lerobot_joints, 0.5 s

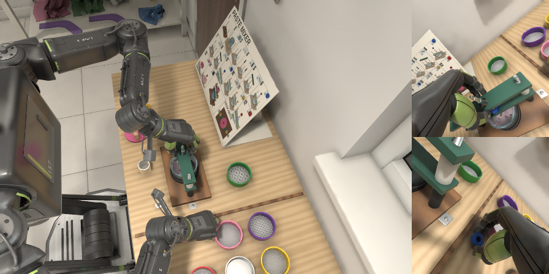R joints 63 62 -90 124 32 -59 68, 429 -209 22, 0 0 -100, 99 17 0, 22, tips 15 29 124, 24 65 125, 6 66 125, -10 43 56, -22 42 51. L joints 84 19 -89 119 46 -98 97, 424 -8 145, 2 -1 -100, -100 -1 -2, 29, tips 15 -24 124, 24 -68 126, 6 -68 125, -10 -43 56, -22 -41 51. Torso joints 384. Base. Camera 366 -435 916, 15 51 -85, 97 -26 2
{"right_j1.pos": 63.0, "right_j2.pos": 62.1, "right_j3.pos": -89.5, "right_j4.pos": 124.1, "right_j5.pos": 31.6, "right_j6.pos": -59.5, "right_j7.pos": 67.6, "right_grip.pos": 22, "right_thumb_x.pos": 15.1, "right_thumb_y.pos": 28.9, "right_thumb_z.pos": 124.3, "right_index_x.pos": 24.1, "right_index_y.pos": 65.1, "right_index_z.pos": 125.2, "right_middle_x.pos": 5.8, "right_middle_y.pos": 65.8, "right_middle_z.pos": 125.4, "right_ring_x.pos": -10.1, "right_ring_y.pos": 43.2, "right_ring_z.pos": 55.7, "right_little_x.pos": -21.8, "right_little_y.pos": 42.0, "right_little_z.pos": 50.7, "left_j1.pos": 83.7, "left_j2.pos": 18.6, "left_j3.pos": -88.8, "left_j4.pos": 119.0, "left_j5.pos": 46.1, "left_j6.pos": -97.7, "left_j7.pos": 97.4, "left_grip.pos": 31, "left_thumb_x.pos": 14.6, "left_thumb_y.pos": -23.9, "left_thumb_z.pos": 124.0, "left_index_x.pos": 23.9, "left_index_y.pos": -68.1, "left_index_z.pos": 125.8, "left_middle_x.pos": 6.3, "left_middle_y.pos": -68.3, "left_middle_z.pos": 125.3, "left_ring_x.pos": -9.9, "left_ring_y.pos": -43.4, "left_ring_z.pos": 55.7, "left_little_x.pos": -21.7, "left_little_y.pos": -41.5, "left_little_z.pos": 51.1, "t1.pos": 384.1, "forward.pos": 0.0, "left.pos": 0.0, "turn_left.pos": 0.0}

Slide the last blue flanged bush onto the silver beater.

{"right_j1.pos": 63.0, "right_j2.pos": 62.1, "right_j3.pos": -89.5, "right_j4.pos": 124.1, "right_j5.pos": 31.6, "right_j6.pos": -59.5, "right_j7.pos": 67.6, "right_grip.pos": 7, "right_thumb_x.pos": 15.2, "right_thumb_y.pos": 40.0, "right_thumb_z.pos": 121.2, "right_index_x.pos": 23.0, "right_index_y.pos": 61.1, "right_index_z.pos": 124.2, "right_middle_x.pos": 6.3, "right_middle_y.pos": 58.6, "right_middle_z.pos": 123.0, "right_ring_x.pos": -10.2, "right_ring_y.pos": 43.5, "right_ring_z.pos": 55.4, "right_little_x.pos": -21.1, "right_little_y.pos": 41.2, "right_little_z.pos": 51.6, "left_j1.pos": 83.6, "left_j2.pos": 18.6, "left_j3.pos": -88.9, "left_j4.pos": 119.0, "left_j5.pos": 46.0, "left_j6.pos": -97.7, "left_j7.pos": 97.4, "left_grip.pos": 41, "left_thumb_x.pos": 14.4, "left_thumb_y.pos": -18.4, "left_thumb_z.pos": 124.0, "left_index_x.pos": 24.3, "left_index_y.pos": -73.8, "left_index_z.pos": 125.6, "left_middle_x.pos": 6.6, "left_middle_y.pos": -74.0, "left_middle_z.pos": 125.4, "left_ring_x.pos": -10.0, "left_ring_y.pos": -43.7, "left_ring_z.pos": 55.4, "left_little_x.pos": -21.0, "left_little_y.pos": -40.6, "left_little_z.pos": 51.8, "t1.pos": 384.1, "forward.pos": 0.0, "left.pos": 0.0, "turn_left.pos": 0.0}
